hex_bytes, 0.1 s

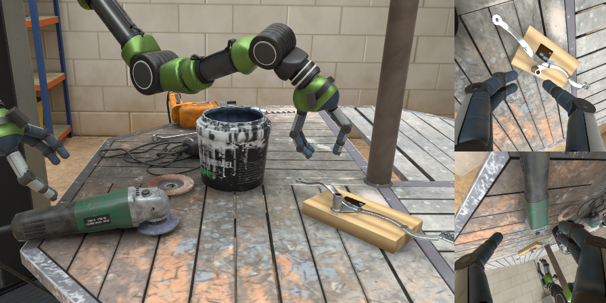R -307 318 728, 53 79 32, -18 -26 95, 90, tips 0 -54 146, 12 53 147, -12 53 147. L 203 314 864, 21 98 0, 91 -20 -37, 40, tips 0 29 145, 12 -28 147, -12 -28 146. Camera 476, 1 35 94, 100 -1 0

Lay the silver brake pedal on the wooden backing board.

done
